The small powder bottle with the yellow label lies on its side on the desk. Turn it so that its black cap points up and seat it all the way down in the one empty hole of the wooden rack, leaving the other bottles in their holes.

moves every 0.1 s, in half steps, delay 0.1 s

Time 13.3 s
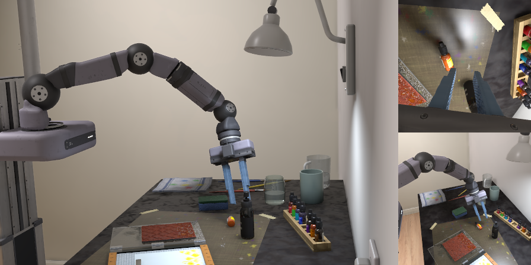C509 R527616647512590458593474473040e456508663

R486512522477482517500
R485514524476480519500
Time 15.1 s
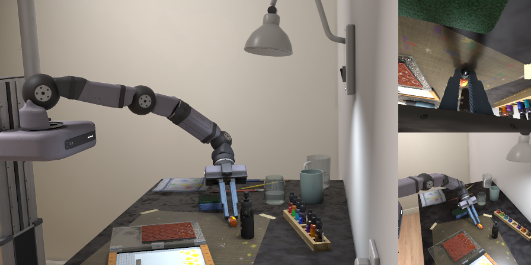C509 R520629654508571430599500511016e454539678

R500500500500500500494
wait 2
R500484500500500500506
R503470499503502499500
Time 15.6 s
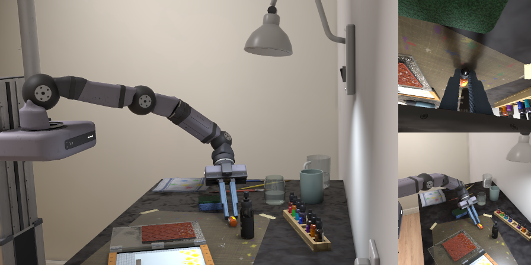C509 R520629654508571430599500511016e454539678

R509464491510508494500
R516470483516514488500
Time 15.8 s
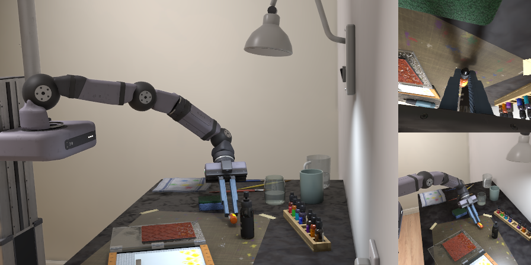C509 R520626654508571430599500510016e455535678

R522474480521520482500
R522478480524522481500
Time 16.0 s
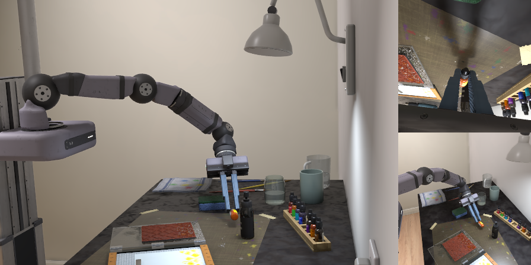C509 R522623652507575434600495505016e456529676

R525478479526522480500
R527480478526522480500
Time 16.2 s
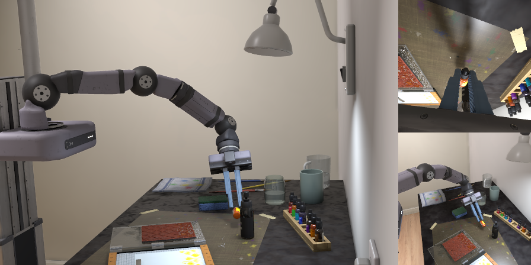C509 R524620650508580440599488496016e457523672

R527480478526522480500
R527482478526522480500
